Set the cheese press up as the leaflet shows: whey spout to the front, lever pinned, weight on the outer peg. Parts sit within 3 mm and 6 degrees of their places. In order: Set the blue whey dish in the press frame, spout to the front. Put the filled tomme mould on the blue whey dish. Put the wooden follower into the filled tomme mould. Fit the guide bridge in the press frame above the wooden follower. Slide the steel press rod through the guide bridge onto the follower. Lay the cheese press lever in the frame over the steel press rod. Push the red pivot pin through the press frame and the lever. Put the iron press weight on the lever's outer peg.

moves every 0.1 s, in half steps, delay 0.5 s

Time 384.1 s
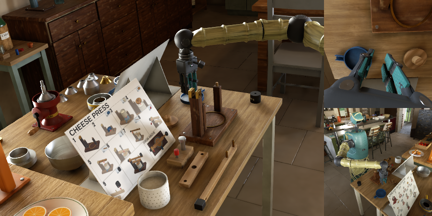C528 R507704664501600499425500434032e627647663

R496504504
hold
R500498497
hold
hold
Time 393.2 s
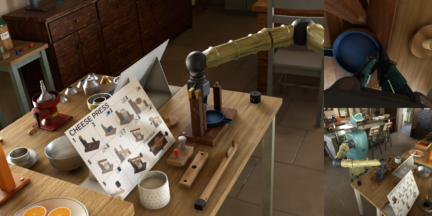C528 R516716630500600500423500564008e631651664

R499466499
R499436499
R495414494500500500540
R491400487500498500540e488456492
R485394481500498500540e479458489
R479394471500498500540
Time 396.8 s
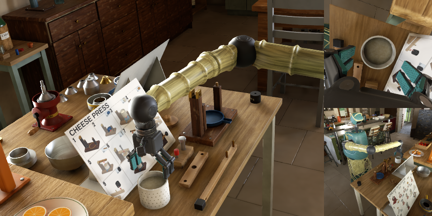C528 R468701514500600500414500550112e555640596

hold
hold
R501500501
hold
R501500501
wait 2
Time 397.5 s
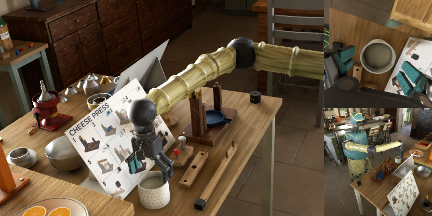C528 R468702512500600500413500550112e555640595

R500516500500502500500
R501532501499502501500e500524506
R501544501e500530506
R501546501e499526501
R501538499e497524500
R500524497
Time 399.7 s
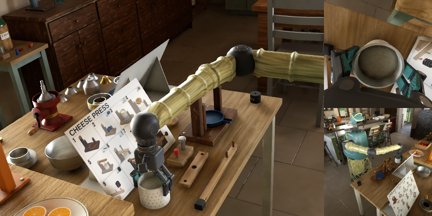C528 R468713513500600499414500550098e555646597

R577448568
R581456572e569480583
R582462574e571486579
R584466575e574488576
R582468577
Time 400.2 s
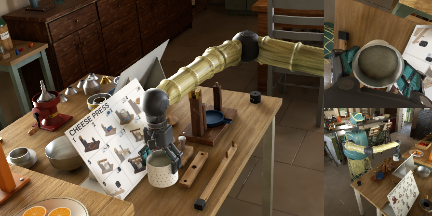C528 R481696524499600499414499550098e566635614

R584472578
R582474579
R581478581e590498564
R578480583e593502562
R575484586e597502558
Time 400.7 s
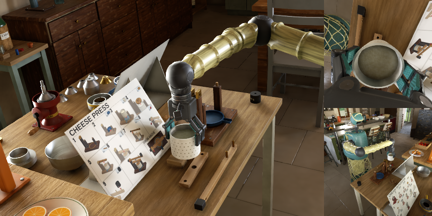C528 R500687542499600499414500550098e582632631

R570486590e598504552
R567490596
R559492598
R545500604
R530510608501502499500e583522530
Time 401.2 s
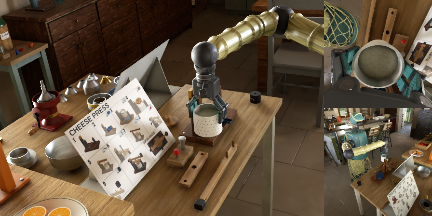C528 R522681564499600499414500550098e606630650

R507522607
R486534604
R464546594
R450554580e491532502
R453558558e480534499
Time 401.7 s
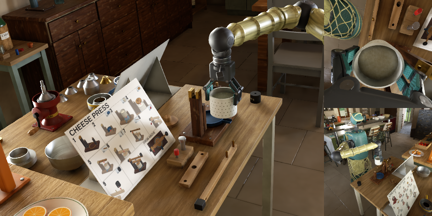C528 R538680593499600499414500550098e638633665

R463560539
R478546520
R490530507
R497514497
R499502496
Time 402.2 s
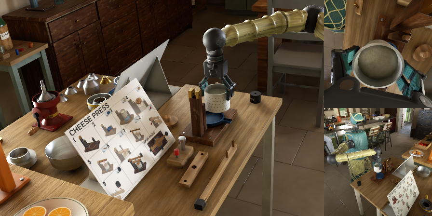C528 R532690616500600499414501551098e641640667

hold
hold
hold
R500502500
R499506499
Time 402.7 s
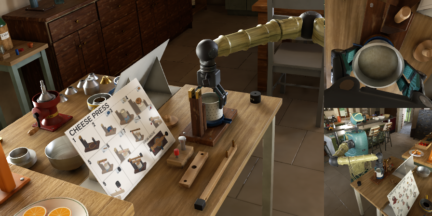C528 R527702622500600500414500551098e639645666

R499508499
R499506499
R500506500
R500508500
R500508497
R500506497
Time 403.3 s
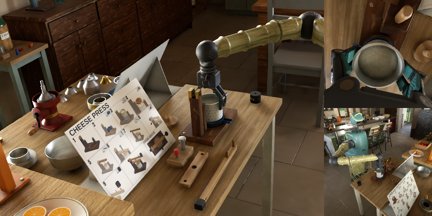C528 R527703622500600500414500551098e639645666

hold
R500498500
hold
hold
R501500499500500500513
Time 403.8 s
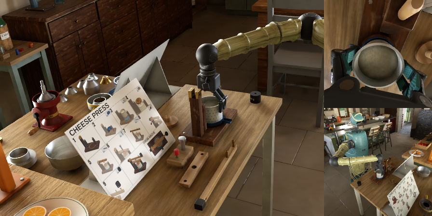C528 R527706622500600500414500551098e639647666

hold
hold
R499500499
R499498499
R500486500
R500468500
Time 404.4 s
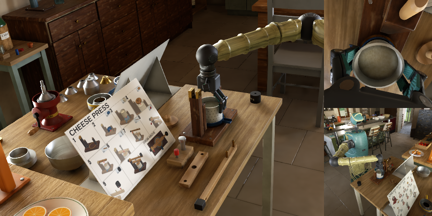C528 R527707622500600499414500551105e639647666

R499450499e503486500
R494442500
R477448507
R454458515500498500460
R427476523500498500460
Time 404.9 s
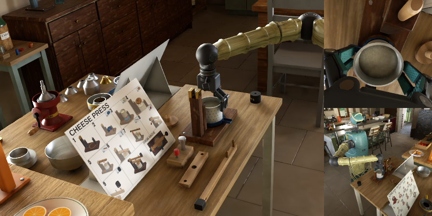C528 R527704622500600499414500551112e639645666

R406492528500500500460
R398516530500500500460e417512470
R401534527501500501480e414522467
R407552522e421524466
R413558519e430528467
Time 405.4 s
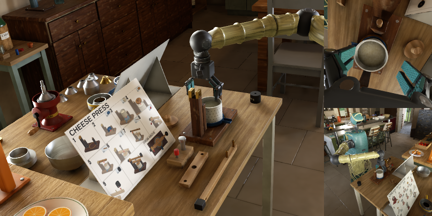C528 R520692624500600499414500550108e635641665

R427560515e434532468
R440554511
R459540508503498500500
R474524504
R487512501501500501500
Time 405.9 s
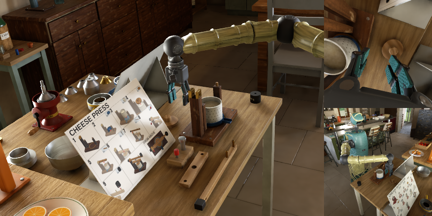C528 R491701631501600499414501550056e609645654

R499504501
R501500501
hold
hold
hold
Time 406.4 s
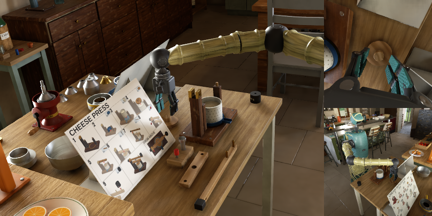C528 R481710633501600499413501550056e600650649

R500514500
R500530500
R499540499
R500540500500500500464
R500526500
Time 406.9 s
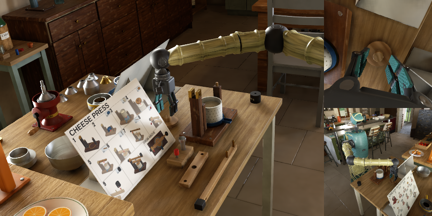C528 R481710633500600500413501550056e600650649

R500512500
hold
hold
R500488500
R504472499
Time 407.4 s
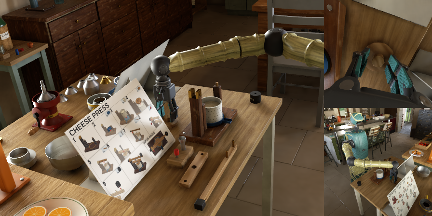C528 R481719633501600499413501550044e600653649

R514444495
R529424493
R545414487e538464522
R560414483
R572420481
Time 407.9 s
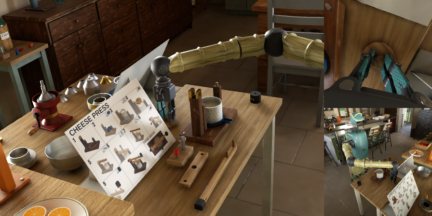C528 R481717633500600499413501550029e600652649

R579426480
R586436476
R589446474e571478528
R596464473e574490528
R596482473e575498527
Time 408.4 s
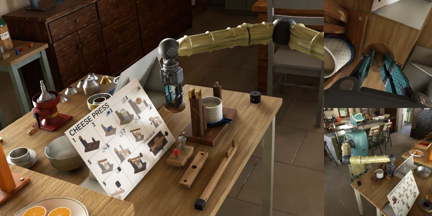C528 R492698630500600500413500550029e608644654

R579506477
R556524485
R530530492
R513524496
R503516497
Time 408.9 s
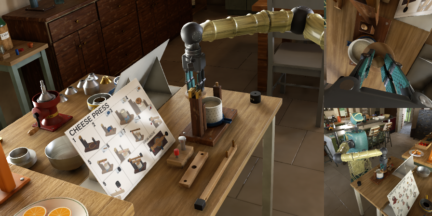C528 R516684624499600500413499550029e628637662

R500508500
hold
R500500500
hold
hold
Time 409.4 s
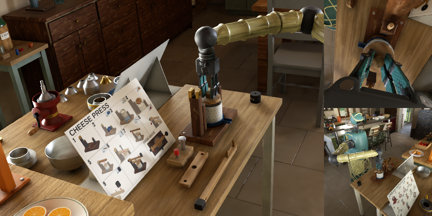C528 R527689622500600499413501550029e638639666

hold
hold
hold
R497498497
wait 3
R501502499500500503500
R501506499500500506500
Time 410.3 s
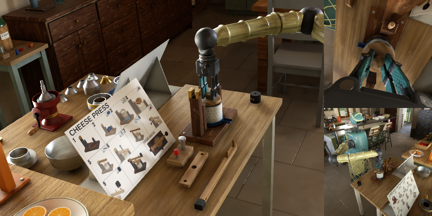C528 R527690622500600499413501550029e638640666

R500508500
R499508499
R499512499
R500514497
R501518499
R500518500
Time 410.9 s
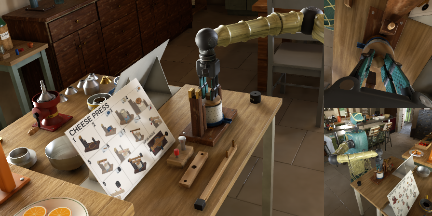C528 R527691621498600499413499550029e639640666

R500514500
R499508499
R499504499
hold
hold
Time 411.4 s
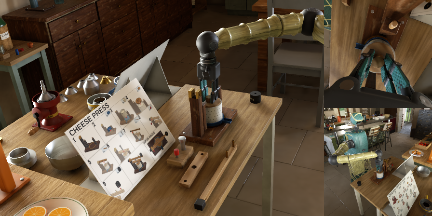C528 R527695621498600499413499550029e640642666

R501502499500500500510
hold
hold
hold
hold
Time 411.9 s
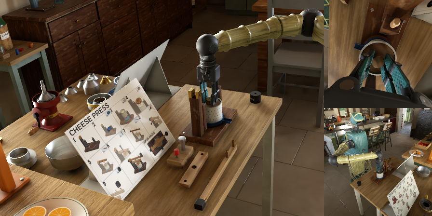C528 R527696621499600499413499550029e639642666

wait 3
R500490500
R499478499
R502466496e503492500
R503458489500498500500
R511456471
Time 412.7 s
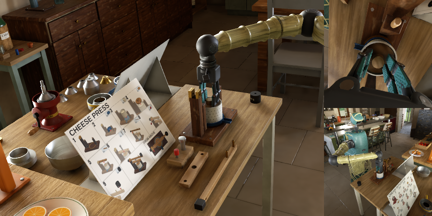C528 R527697621498600499413499550039e639643666

R521462443500498500500
R526476418500496500509
R527494401500496497500e478490493
R517512396e461502489
R503524395499498499500e444508483
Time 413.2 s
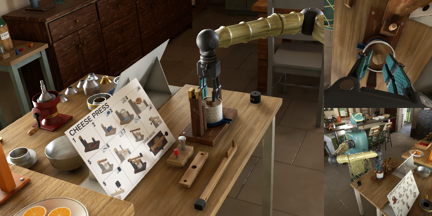C528 R527690620498600499413499549039e639640666

R486534397e432508478
R471542405499498499500e421512472
R458546411e413518466
R449548417500498500500e411520461
R443548422e414520459
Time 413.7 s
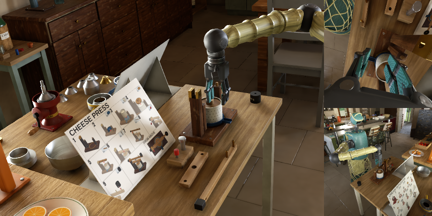C528 R533686599499600500412499547048e635637664

R440548422e412526453
R439548423499498501500
R440548425
R444544429500498500500
R451534437
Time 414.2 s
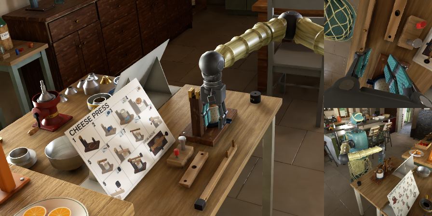C528 R525697574500600500411500546048e613640656

R463526453
R476518470e474516477
R485510484e486512488
Re493506495
hold
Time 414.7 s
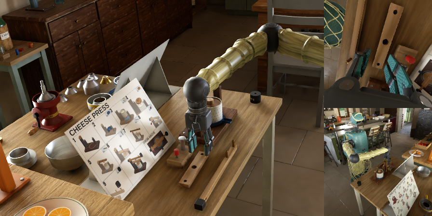C528 R508711551501600500410501544048e587646639

R501502499500498500500
R501504501
hold
hold
hold
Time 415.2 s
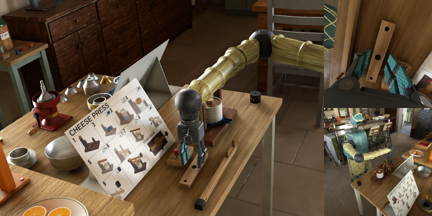C528 R503714545500600500410501544048e583649635

hold
hold
hold
hold
hold
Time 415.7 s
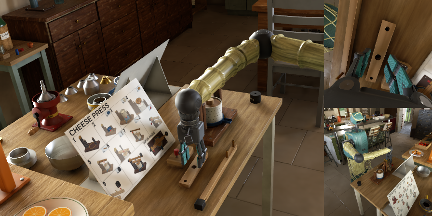C528 R503714545500600500410501543048e583649635

R501516501
R501530501
R501538501
R500534500501502501476
R501524499
R500510497
R500504500
hold
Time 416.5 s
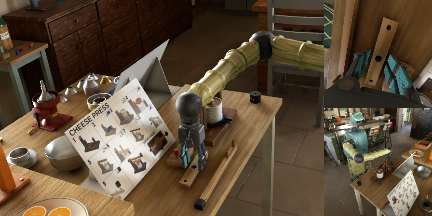C528 R504719546501600500410501543048e583650635

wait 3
R500490500
R501474501
R505444509e512474511
R510422520e522464518
R517410533e530458524
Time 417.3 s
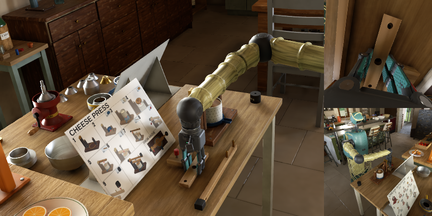C528 R504722546500600500410500544036e583652635

R523406541
R526406547
R527408551499500499500
R527408554
R531412555e554460530
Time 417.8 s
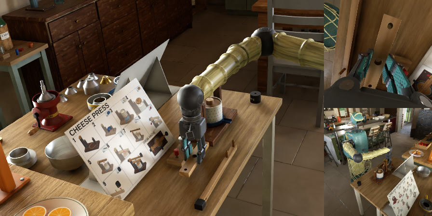C528 R506707550500600500410500544036e587645639

R532414557e551468527
R532418560501502499500
R533418564
R536422567
R537424571500502500500e564474526
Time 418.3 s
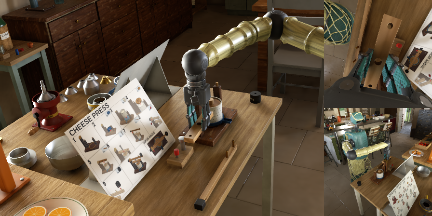C528 R512685562500600499410500544036e597634646

R537430574e565476525
R537438580501502499500e573452518
R534446583501504499500e573452515
R524456589
R511470595500504500500e553480511
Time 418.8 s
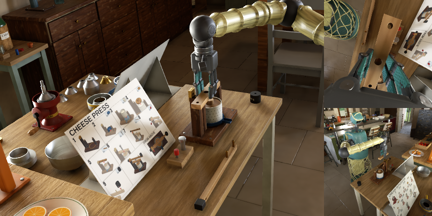C528 R523661582500600499411500545036e617623655

R498492588e542474505
R493512570501504499500
R489542553
R488574543
R491592532501502501500
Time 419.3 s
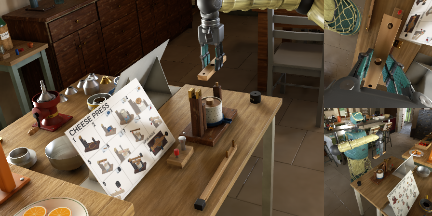C528 R530648603500600499412500547036e632616659

R495596518
R497586505
R499572501e500538508
R499552501
R500536500
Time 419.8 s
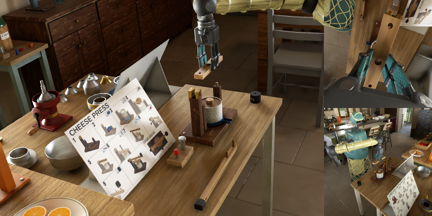C528 R527659620501600499413501550036e638617661

R500518497
R500508497
R500502500
hold
R500500500
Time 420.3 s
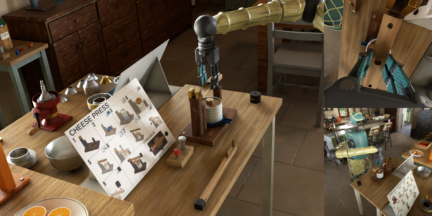C528 R527679622500600500413500550036e639626664

hold
hold
hold
R500502500
R499504501
R497506500
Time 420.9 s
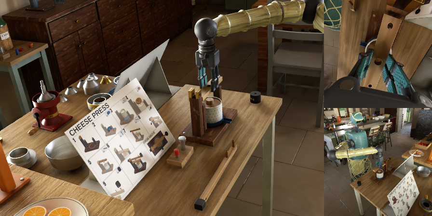C528 R527681621500600500413500550036e639628664

R499508499
R501514499
R501518499499500499500
R500518500
R499514499
R499508499
hold
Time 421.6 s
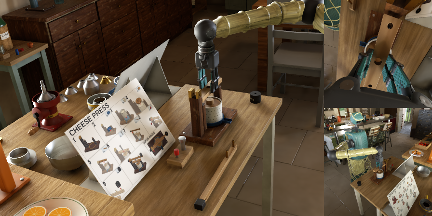C528 R527682622500600500413500550036e639628664

hold
R500500500500500500513
hold
hold
hold
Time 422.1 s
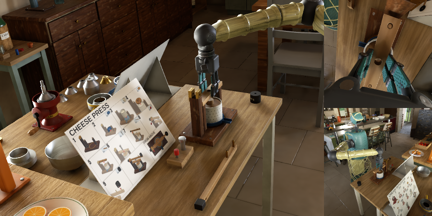C528 R527686622501600500413501550036e639630665

R500492497
R501478499
R497458494
R492440485e488478492
R482432468
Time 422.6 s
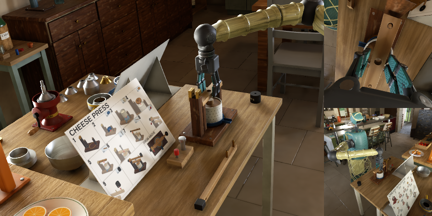C528 R527686622501600500413501550049e639630665

R469430445
R457436426
R452450414
R448468409e423476462
R444482408e417486459
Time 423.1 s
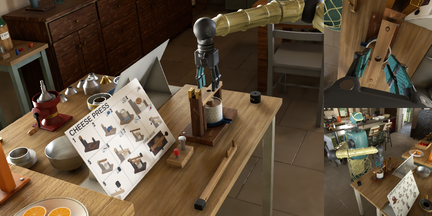C528 R526678620501600500413501550049e638626664

R443506409
R444530413
R449554425
R455574438
R464588451500500503500e451546482
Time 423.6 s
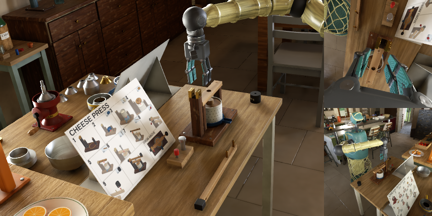C528 R515663601501600500413501550049e622617655

R472600460
R480596472
R484584479
R491564490
R495544494
